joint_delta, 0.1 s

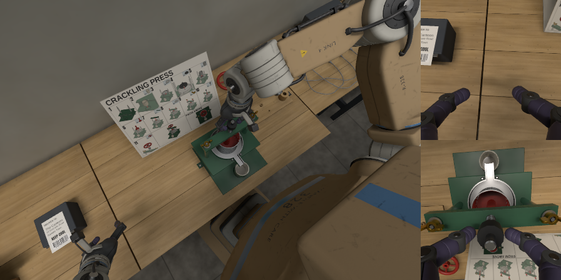R joints 129 11 -112 101 -69 34 105, 368 -125 279, -1 0 -100, 27 96 -1, 35, tips 0 -27 146, 0 25 147. L joints 124 71 -123 134 -65 -18 -126, 394 370 200, 50 -4 -87, -7 -100 0, 52, tips 0 35 146, 0 -34 147. Torso joints 513. Base. Camera 232 109 855, 24 -24 -94, -69 -73 1

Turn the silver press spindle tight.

R501500500501500500499506t500498500i500504500 L501501500501499500500501t500500500i500499500 B500500500
